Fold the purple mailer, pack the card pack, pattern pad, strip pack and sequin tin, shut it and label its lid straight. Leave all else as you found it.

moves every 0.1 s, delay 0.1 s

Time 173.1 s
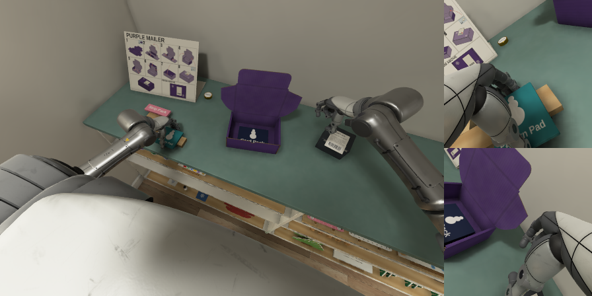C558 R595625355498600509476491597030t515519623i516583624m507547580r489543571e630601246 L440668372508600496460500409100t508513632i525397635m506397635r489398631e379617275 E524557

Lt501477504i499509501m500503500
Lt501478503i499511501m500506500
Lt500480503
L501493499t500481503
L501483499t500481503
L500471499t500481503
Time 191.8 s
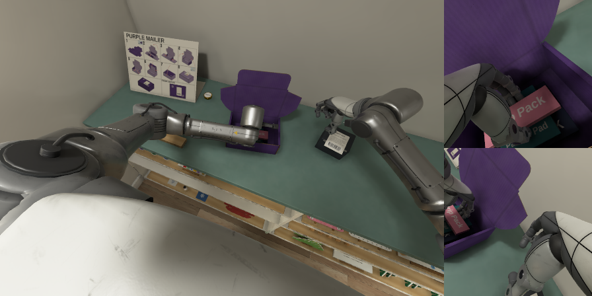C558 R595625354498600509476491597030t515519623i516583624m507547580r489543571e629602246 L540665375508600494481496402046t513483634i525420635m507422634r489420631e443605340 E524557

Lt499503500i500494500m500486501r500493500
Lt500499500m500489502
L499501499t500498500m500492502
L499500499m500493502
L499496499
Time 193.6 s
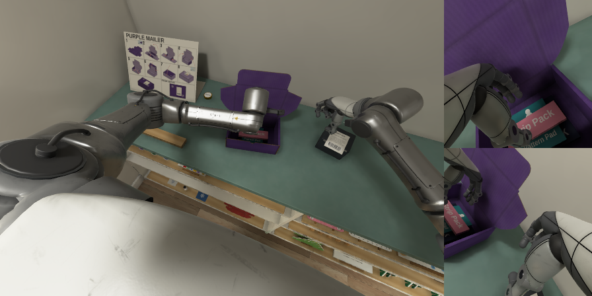C558 R595625354498600509476491597030t515519623i516583624m507547580r489543571e629602245 L540647375507600494481496402057t513486634i525413635m506412635r489412631e442597344 E524557

hold
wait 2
Lt500501501i500498501m500501500
Lt499506501i498492501m499511497r500507498
Lt497514501i495484501m499531478r499525488
Lt497519500i494483500m500536458r500543463
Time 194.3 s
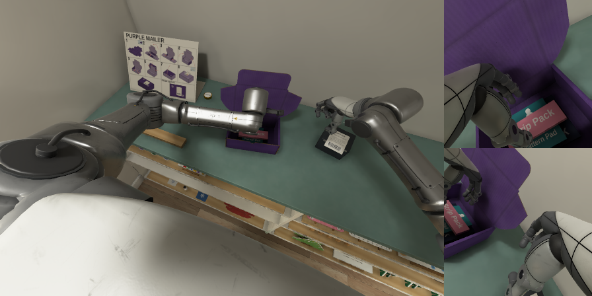C558 R595625354498600509476491597030t515519623i516583624m507547580r489543571e629602245 L540647375508600494481496402060t512490635i523407636m506420633r489417630e441597344 E524557

Lt497517498i494485498m501525454r500535448
Li496492498m501509470r502516460
Lm501501489r501501479
Lm500500496r501499492
Lt500501500
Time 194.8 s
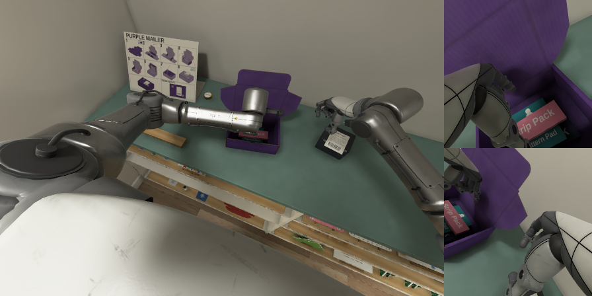C558 R595625354498600509476491597030t515519623i516583624m507547580r489543571e629602245 L540647375508600494481496402073t509509633i516388634m507453582r489457574e441597344 E524557

hold
L496494493t501494501i500507501
L490484481t502490501i500508501
L478484482501500501500t502488500i500507500
L462493497501501502500t501497500i500505500e467492499
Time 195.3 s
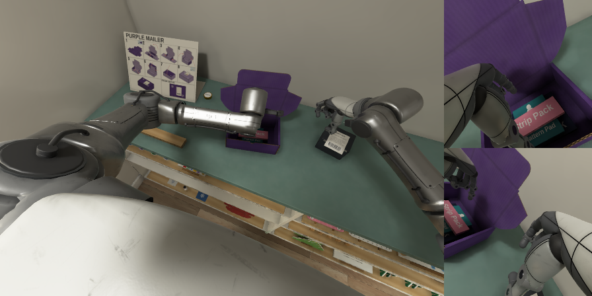C558 R595625354498600509476491597030t515519623i516583624m507547580r489543571e629602245 L537644370508600494480496402062t510502634i516396635m506453581r490456571e439597344 E524557

L451500509501502503500t500497500i500505500e457488498
L448504514501502503500t500496500m500500499e455487495
L448504514501501503500t500490500i500508501m500500497r500500498e456486493
L449504514501501503500t500499500i500501500m500501500r499500500e458485491
L450504513501502503500i500499500m500500501e460484489
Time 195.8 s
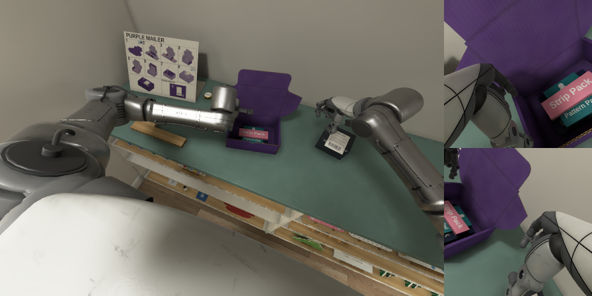C558 R595625354498600509476491597030t515519623i516583624m507547580r489543571e630601245 L511644376502600497478497402048t511493634i516404636m506453579r490456570e417591342 E524557

L450503513501502503500r500500501e462482488
L452504517501502503500e466481489
L456504523501502503500
L466502533502501503500
L480501543502501503500
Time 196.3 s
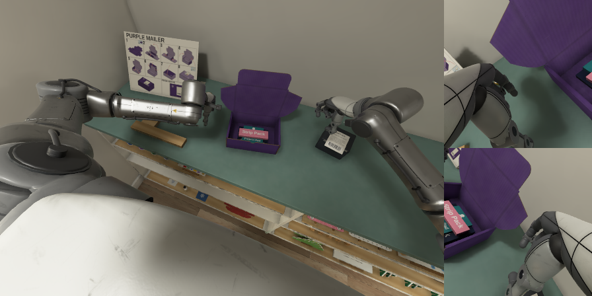C558 R595625355498600509476491597030t515519623i516583624m507547580r489543571e630602246 L485647387497600499474498403053t511496634i516402636m506453580r489456571e397581336 E524557

L492500549502502503500
L499499551502502503500e522496516
L502498551502502503500e527496518
L503497551502502503500e530498518
L502497551502501503500e533500517
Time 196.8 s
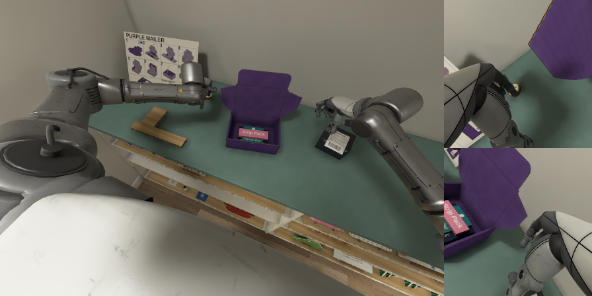C558 R595625354498600509476491597030t515519623i516583624m507547580r489543571e630602245 L481648415491600501471499404053t511496634i516402636m506453580r489456571e403577341 E524557

L502498551502501502500e536502516
L503501550503502502500e541502517
L503506549503502503500
L503514542503502503500
L503523528502501502500
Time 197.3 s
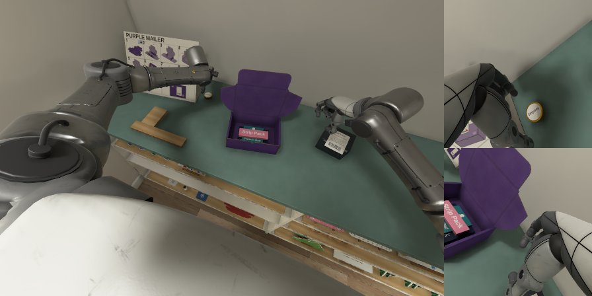C558 R595625354498600509476491597030t515519623i516583624m507547580r489543571e630602245 L482650444487599504468499405053t511496634i516402636m506453580r489456571e423577350 E524557

L502531515
L501535505
L501528499
L501513497
hold
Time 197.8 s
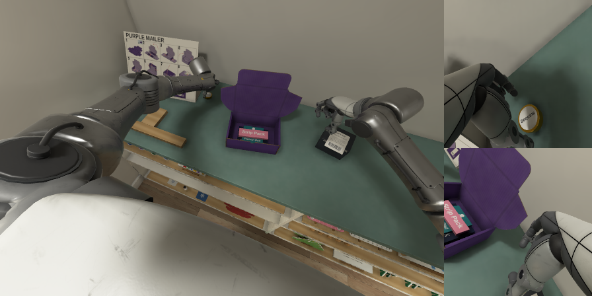C558 R595625354498600509476491597030t515519623i516583624m507547580r489543571e630602245 L482665450485599504467499405053t511496634i516402636m506453580r489456571e440586350 E524557

hold
hold
L501499498
L500503499t500498500i500503500
L499510501t501496499i500504499
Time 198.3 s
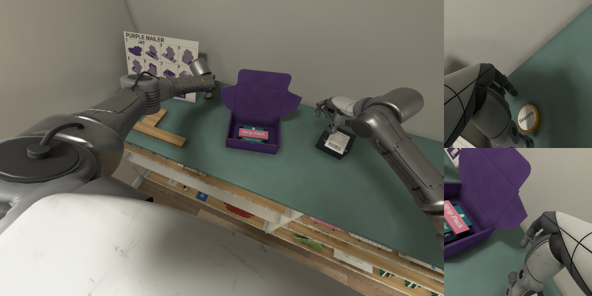C558 R595625354498600509476491597030t515519623i516583624m507547580r489543571e630602245 L482666450485599505467500405053t511496634i516402636m506453580r489456571e441586349 E524557

L498514501i500504499
L499514499t501496497i500505496
L499510497t501495495i500505495
L499504497t501495495i500504495
L499502496t501495495i500505495
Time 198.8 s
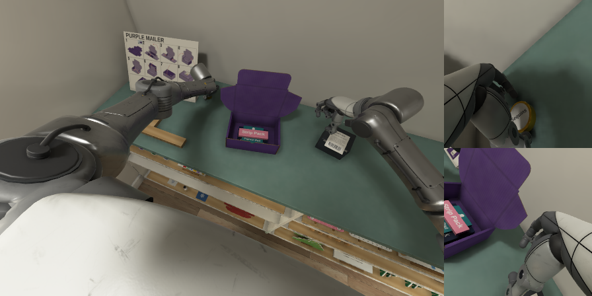C558 R595625354498600509476491597030t515519623i516583624m507547580r489543571e629602245 L482673452485599505467500405042t513489630i516409631m506453580r489456571e449590348 E524557

L499502496t501495495i500506495
L499501496t501496495i500506495
L500501497t501497497i500505497
L500500497t501497498i501505499
L500499496i501504500
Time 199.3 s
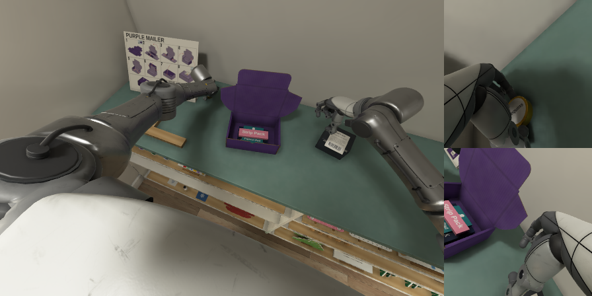C558 R595625354498600509476491597030t515519623i516583624m507547580r489543571e630602245 L482674452485599505467500405031t514483623i516418624m506453580r489456571e453591348 E524557

Lt499500503i500502500
Lt500495503i501506498m500500498r500500498
Lt500490501i501510497m500500496r500500497
Lt501488499i502512496r500500497
Lt501488498i502512497m500500497r500500497
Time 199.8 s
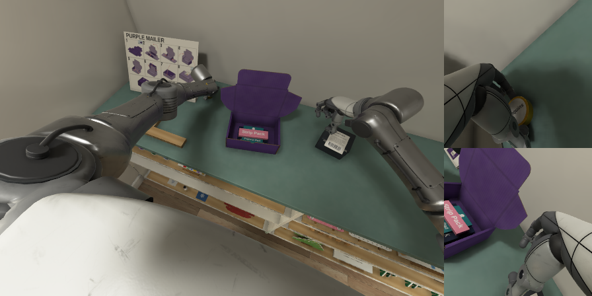C558 R595625354498600509476491597030t515519623i516583624m507547580r489543571e630602246 L482674452485599505468500405029t514481625i517421623m506453577r489456569e453591348 E524557

Lt501488497m500500497r500500497
Lt500488498m500500497r500500497
L499495496t500488498m500500497r500500497
L499485496t500488498m500500497r500499497
L498472497t500488498m500500497r500499497
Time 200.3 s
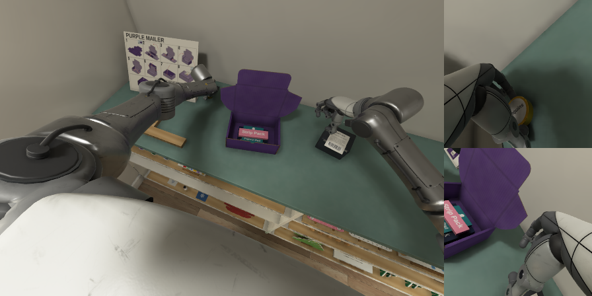C558 R595625354498600509476491597030t515519623i516583624m507547580r489543571e629602245 L482673451485599505468500405028t514481624i517421623m506452573r489456564e451591348 E524557

L499460497t500488498m500500497e472478508
L500454496t500488498m501500497r500499498
L500453494t501488498m500499498
L500459485t501488498m500499498r500499499
L500467470t501488498r500499499
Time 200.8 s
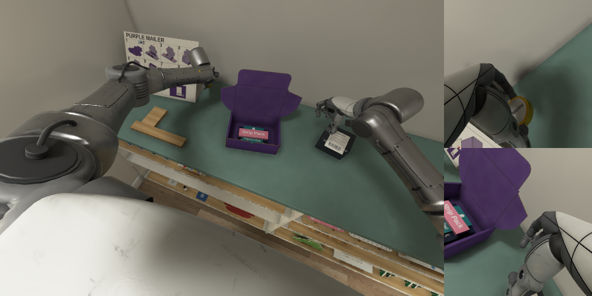C558 R595625354498600509476491597030t515519623i516583624m507547580r489543571e630602245 L482651450485599506468501405029t514481624i517421623m507452568r489455561e434580351 E524557

L499479457t501488498i501511498
L499490449t501488498e463494489
L499498445t501488498e468497488
L500500445t501488498e472500487
L501501445t501488498e477502488
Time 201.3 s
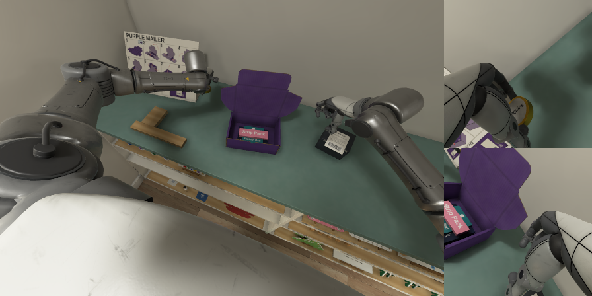C558 R595625354498600509476491597030t515519623i516583624m507547580r489543571e630602245 L481644425485599506468501405029t514481624i517421624m507451567r489454560e412575346 E524557

L501501445t501488498e479502488
L500500445e481502488
L500500445e484503489
L507501447e493507493
L517501451e504512498
